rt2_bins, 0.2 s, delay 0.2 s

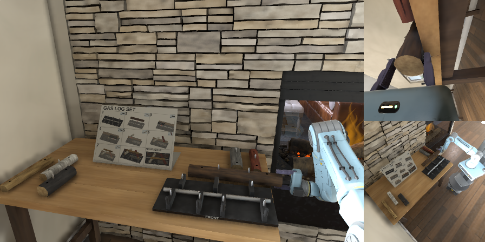R 350 -451 -2, 94 34 0, 0 0 -100, 60. Base. Camera 189 520 615, 52 -78 -33, -84 -55 -2

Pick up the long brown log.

0 128 129 128 128 128 128 124 128 128 128
